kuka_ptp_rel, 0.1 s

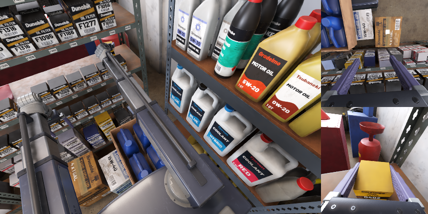R joints 2 160 160 -42 -30 -138, 975 -276 1005, 86 -36 -37, -36 -93 6, 72. L joints 0 77 84 0 -90 0, 611 170 856, 0 0 -100, 0 100 0, 80. Torso joints 605. Camera 22 -42 1547, 49 -34 -80, -57 -82 0

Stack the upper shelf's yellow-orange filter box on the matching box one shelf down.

R: PTP_REL {A1 -0.19, A2 -2.0, A3 -2.0, A4 -2.88, A5 0.66, A6 -1.01}
R: GRIP(62.0)
